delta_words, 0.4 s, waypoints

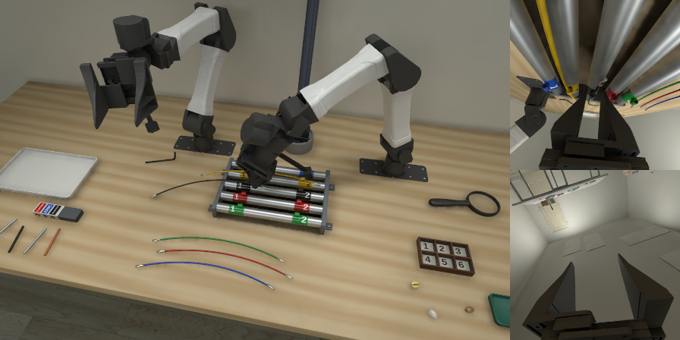R -269 413 537, -2 -10 -100, 100 -6 -1, 75. L -5 716 656, -54 83 11, -20 0 -98, 24. Camera 775, -1 71 70, 100 1 0

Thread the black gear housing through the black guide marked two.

R down 1 tipaway 1 L right 0 tipaway 0 close 24
